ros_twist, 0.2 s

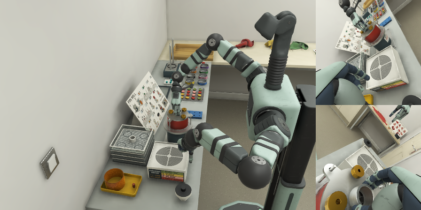R 487 -232 216, -3 0 -100, 1 100 0, 35, tips 13 15 104, 20 62 106, 5 63 105, -9 36 47. L 390 198 293, 0 0 -100, -49 87 0, 41, tips 13 -2 104, 12 -76 106, 5 -37 63, -8 -34 56. Base. Camera 303 1048 1118, 19 -81 -55, -98 -20 -5

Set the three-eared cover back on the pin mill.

right_twist: {linear: {x: 0.007, y: 0.005, z: 0.001}, angular: {x: 0.00, y: 0.00, z: -0.12}}
right_gripper: {position: 0.020}
right_thumb: {thumb_x: 0.000, thumb_y: 0.000, thumb_z: 0.000}
right_index: {index_x: 0.000, index_y: 0.000, index_z: 0.000}
right_middle: {middle_x: 0.000, middle_y: 0.000, middle_z: 0.000}
right_ring: {ring_x: 0.000, ring_y: 0.000, ring_z: 0.000}
left_twist: {linear: {x: 0.000, y: 0.000, z: 0.000}, angular: {x: 0.00, y: 0.00, z: 0.00}}
left_gripper: {position: 0.041}
left_thumb: {thumb_x: 0.000, thumb_y: 0.000, thumb_z: 0.000}
left_index: {index_x: 0.000, index_y: 0.000, index_z: 0.000}
left_middle: {middle_x: 0.000, middle_y: 0.000, middle_z: 0.000}
left_ring: {ring_x: 0.000, ring_y: 0.000, ring_z: 0.000}
cmd_vel: {linear: {x: 0.000, y: 0.000}, angular: {z: 0.00}}
